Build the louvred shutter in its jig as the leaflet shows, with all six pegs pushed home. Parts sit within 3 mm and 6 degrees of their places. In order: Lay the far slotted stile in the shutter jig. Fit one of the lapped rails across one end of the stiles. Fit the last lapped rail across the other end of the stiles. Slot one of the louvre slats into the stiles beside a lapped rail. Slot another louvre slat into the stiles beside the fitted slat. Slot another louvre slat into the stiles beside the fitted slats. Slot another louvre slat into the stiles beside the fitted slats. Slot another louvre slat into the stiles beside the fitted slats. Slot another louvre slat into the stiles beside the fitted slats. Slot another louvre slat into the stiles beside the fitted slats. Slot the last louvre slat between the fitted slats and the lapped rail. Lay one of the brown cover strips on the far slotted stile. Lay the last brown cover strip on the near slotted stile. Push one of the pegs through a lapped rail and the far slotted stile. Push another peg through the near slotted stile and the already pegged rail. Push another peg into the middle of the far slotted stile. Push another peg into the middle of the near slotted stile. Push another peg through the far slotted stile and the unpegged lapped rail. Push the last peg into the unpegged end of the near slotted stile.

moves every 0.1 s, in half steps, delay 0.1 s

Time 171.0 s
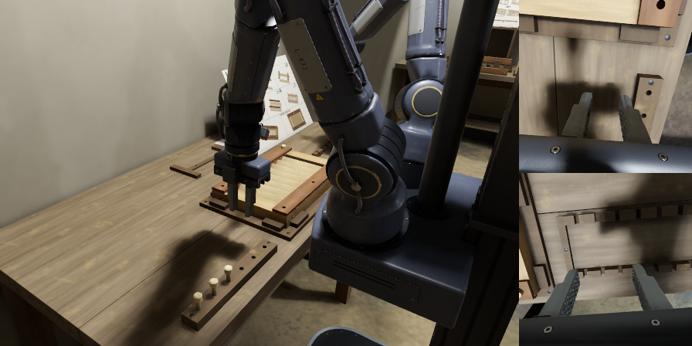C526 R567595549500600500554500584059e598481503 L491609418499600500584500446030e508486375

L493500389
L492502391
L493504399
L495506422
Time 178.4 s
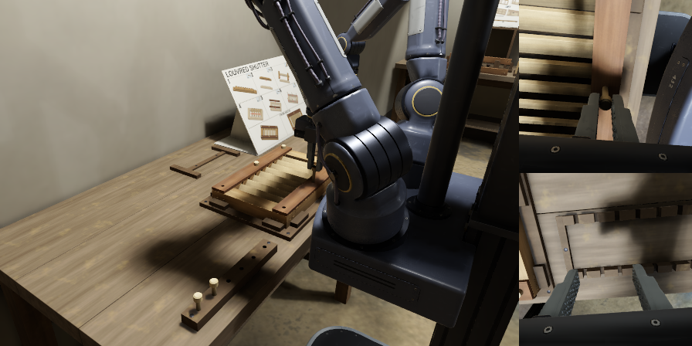C526 R567595549500600500554500584059e598480503 L537606473500600500584500446013e504495425

L500510498500500502500
L500510498
L503512496
L500512498
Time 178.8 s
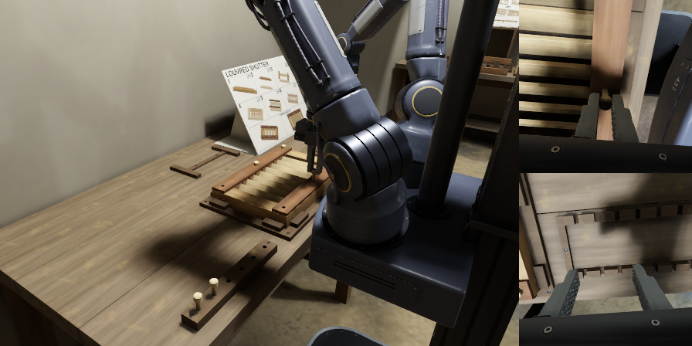C526 R567595549500600500554500584059e598480503 L537608473499600500584500446013e504495427

L500512498
L500510498
L501510496
L501510496
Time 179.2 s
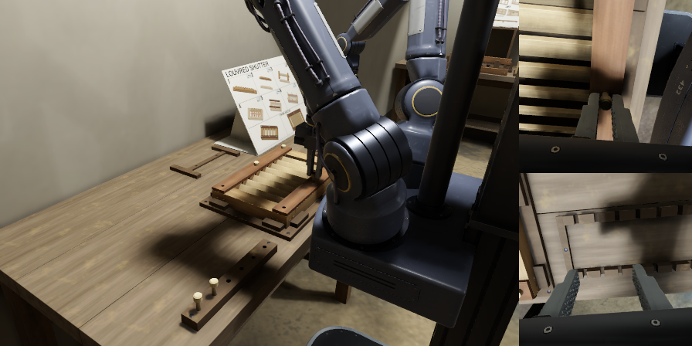C526 R567595549500600500554500584059e598480503 L537611473499600500584500446013e504496429

L500512498
L500512498
L500510498
L500510498
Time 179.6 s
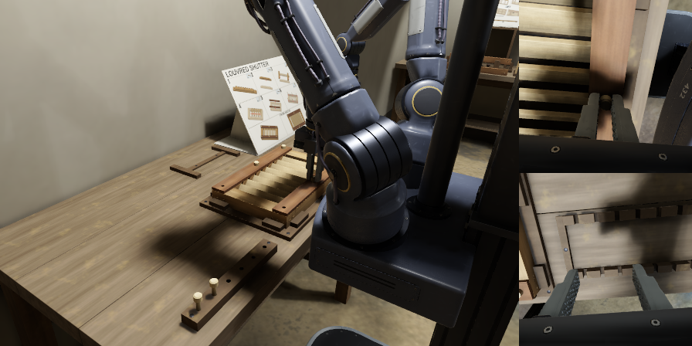C526 R567595549500600500554500584059e598480503 L537613473499600500584501446013e505497431

L500512498
L500510498
L500500498
hold
hold
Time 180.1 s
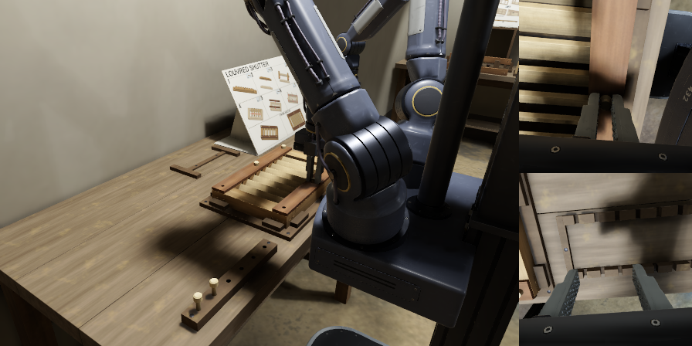C526 R567595549500600500554500584059e598480503 L537614473499600500584500446013e505498432

hold
hold
hold
L500500498500500500510
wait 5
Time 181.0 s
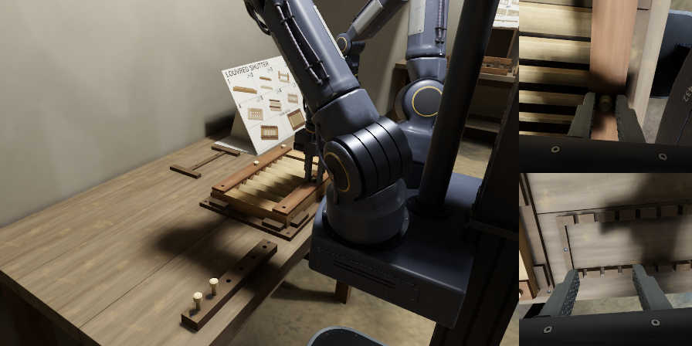C526 R567595549500600500554500584059e598480503 L537614473499600499584500446023e505498432

L501498496
L501494496
L500488498
L500482498
L499476496500500500507
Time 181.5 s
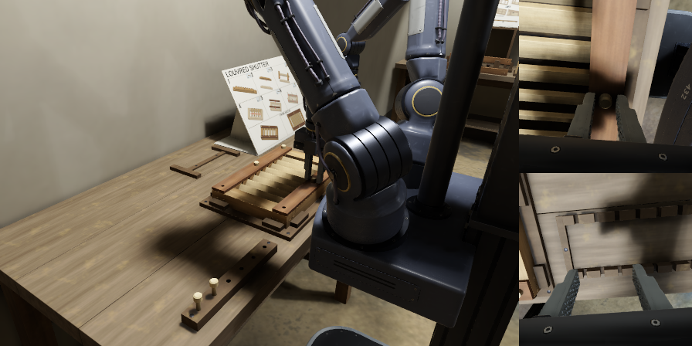C526 R567595549500600500554500584059e598480503 L537612473499600499584500446023e505497430

L488478476
L476486449
L462494425
L450496410
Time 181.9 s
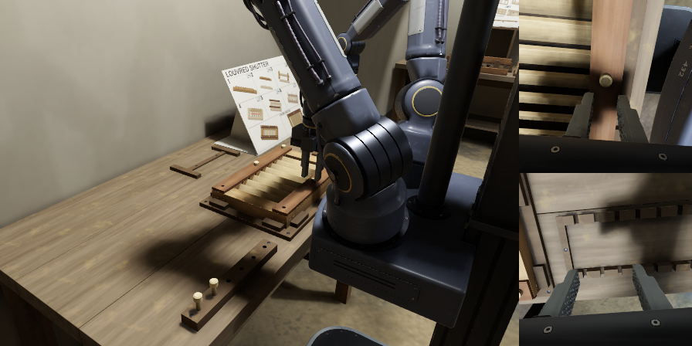C526 R567595549500600500554500584059e598480503 L532609464499600499584500446030e503493420

L449498406
L449498404
L448498402
L448498404
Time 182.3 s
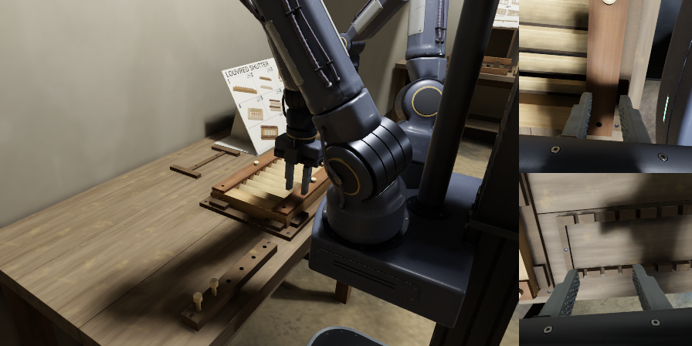C526 R567595549500600500554500584059e598480503 L521609445499600500584500446030e501489401

L449500404
L448500402
L449498404500500500500
L448498404
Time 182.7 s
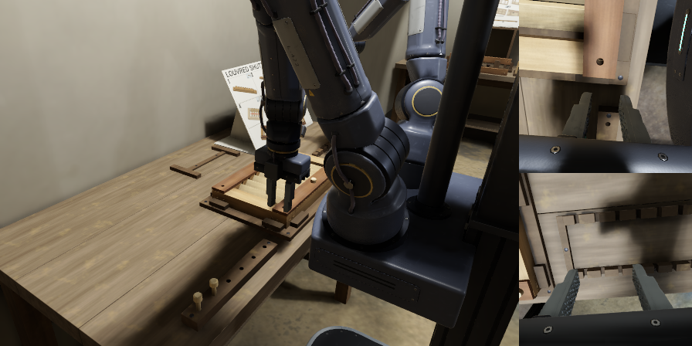C526 R567595549500600500554500584059e598480503 L510609425500600500584500446030e506486381

L449500406
L448500404
L448498402
L448498404
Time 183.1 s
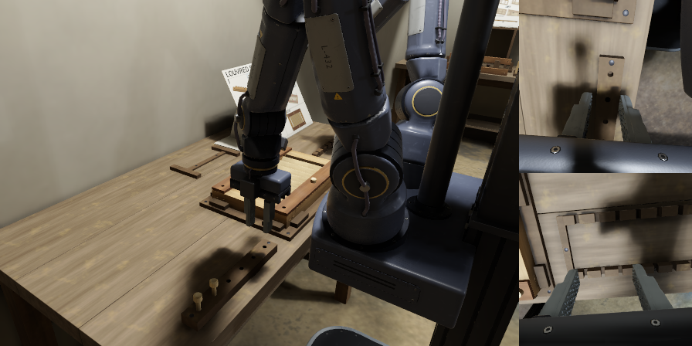C526 R567595549500600500554500584059e598480503 L499609406500600500584500446030e517483369

L447498406
L448500404
L449502408500500500500
L455504419
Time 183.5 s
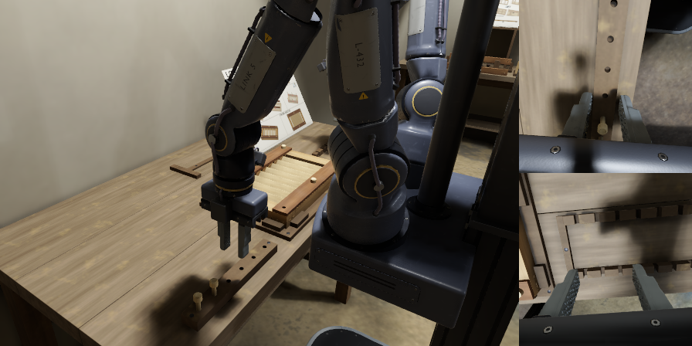C526 R567595549500600500554500584059e598480503 L488609387500600500584500446030e521483366

L466506439
L480508462
L491506482
hold
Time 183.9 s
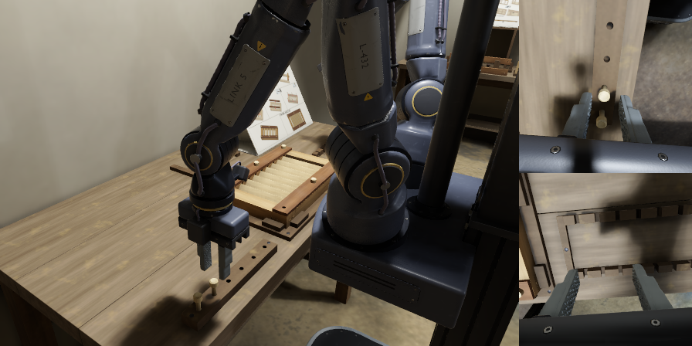C526 R567595548500600500554500584059e598480503 L482611378500600500584500446030e519484365

hold
hold
L502498498
hold
L502504500
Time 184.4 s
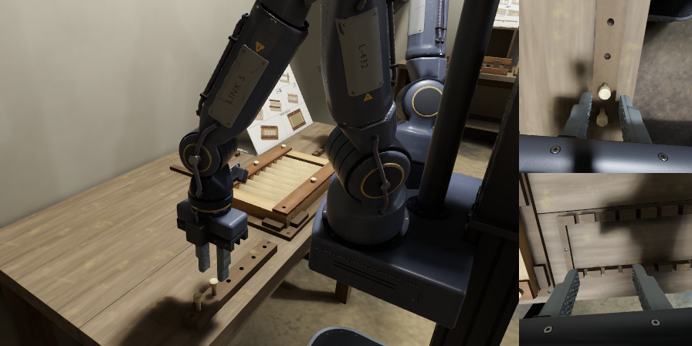C526 R567595548500600500554500584059e598480503 L482611377500600500584500446030e519484365

L500510502
L500518500
L500526500
L502524500
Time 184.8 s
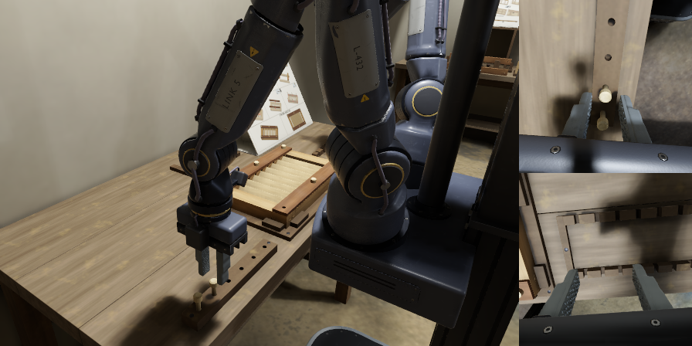C526 R567595548500600500554500584059e598480503 L482614378500600500584500446030e515486365

L502516500
L502506498
L502502498
hold
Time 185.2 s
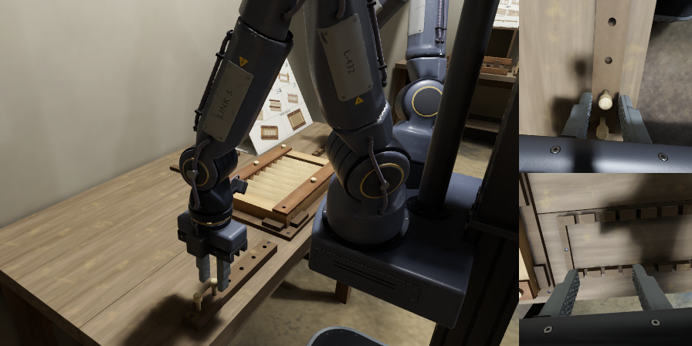C526 R567595549500600500554500584059e598480503 L482617378500600500584500446030e512487365

L500500500500500500470
hold
hold
L502498498
hold
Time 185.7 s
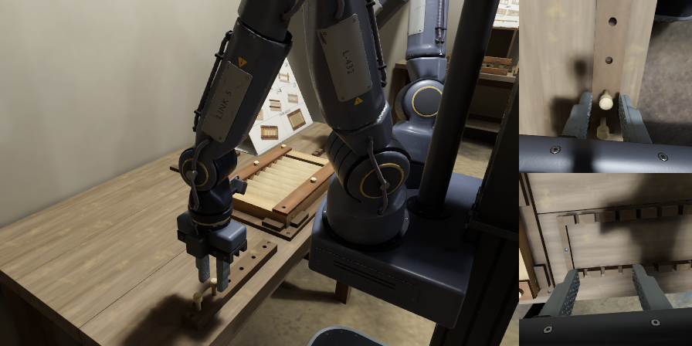C526 R567595549500600500554500584059e598480503 L482617378500600500584500446023e512487365

hold
L502498500
L502490500
L502480500
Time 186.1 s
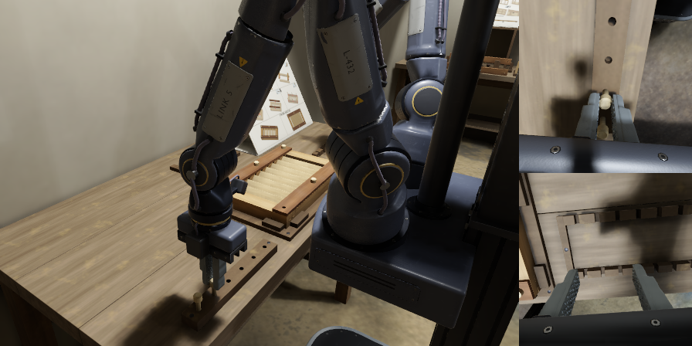C526 R567595548500600500554500584059e598480503 L482617378500600500584500446013e513487365

L502466498
L502452502
L501442520
L498440546
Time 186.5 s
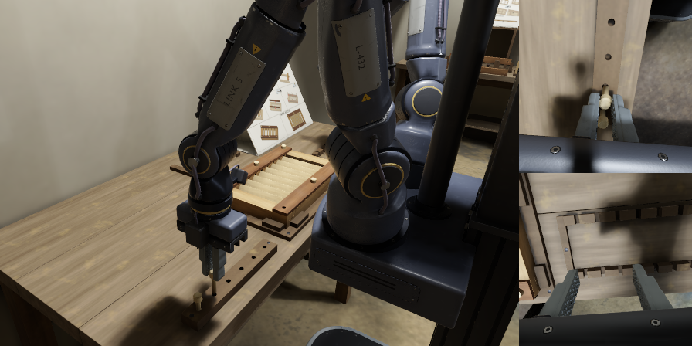C526 R567595548500600500554500584059e598480503 L482609378500600500584500446013e522483366

L497454575
L494472594500500500500
L494486605
L494492608
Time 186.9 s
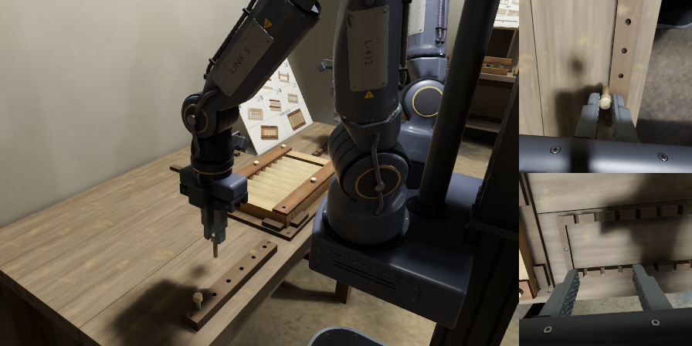C526 R567595549500600500554500584059e598480503 L481600395500600499584500446013e522482367

L494496608
L495500611
L496500609e426524532
L493500610
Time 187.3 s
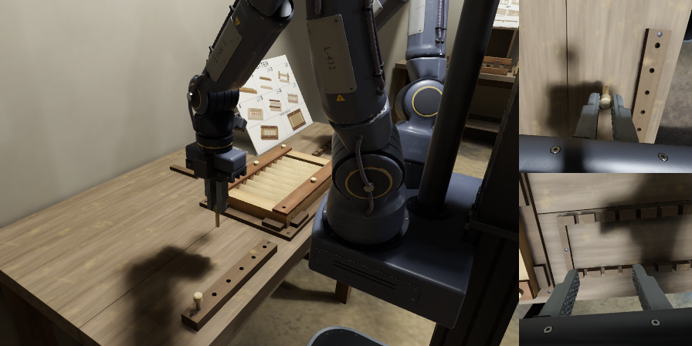C526 R567595549500600500554500584059e598480503 L480600417500600499584500446013e508486373

L494500608
L496500609
L496500607
L496502609
